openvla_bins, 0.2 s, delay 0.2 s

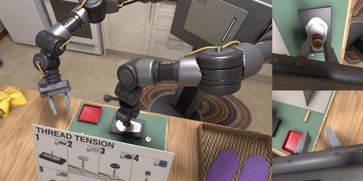R -316 83 707, 19 96 22, -94 24 -25, 44. L -37 130 724, -6 61 79, 49 -67 56, 33. Base. Camera 1540, 6 -61 -79

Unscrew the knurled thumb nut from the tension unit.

128 128 128 128 128 128 103 128 128 128 123 180 196 77 128 128 128
